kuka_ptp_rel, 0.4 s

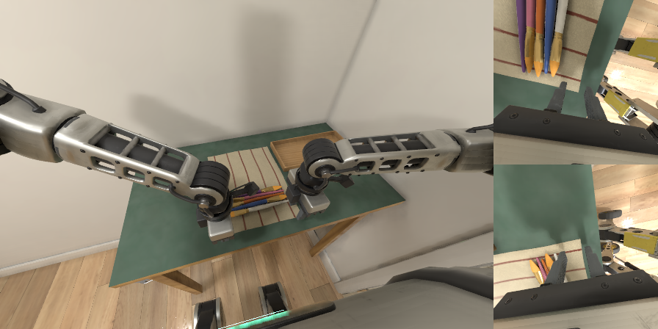R joints 72 60 -97 131 -111 80 -19, 304 -204 33, 0 -1 -100, -100 -6 0, 35. L joints 96 11 -118 117 -98 63 20, 289 11 33, 0 0 -100, -100 -6 0, 34. Torso joints 399. Base. Head -12 48. Camera 117 -16 470, 65 -14 -74, -21 -98 0

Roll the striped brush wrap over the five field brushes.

R: PTP_REL {A1 -2.38, A2 -0.89, A3 -1.26, A4 -1.70, A5 -2.96, A6 -1.91, A7 0.10}
L: PTP_REL {A1 -2.38, A2 -0.63, A3 -1.86, A4 -1.26, A5 -2.89, A6 -1.18, A7 0.72}
